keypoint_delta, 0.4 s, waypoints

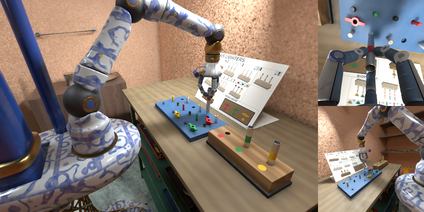R 209 312 703, 0 100 0, -7 -1 100, 11, tips 0 -14 145, 12 6 145, -11 6 145. Base. Camera 456, -3 45 89, 100 6 0

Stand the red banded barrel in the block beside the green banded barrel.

R507458447500500512502500490t500512494i485491491m516491491 B500500500
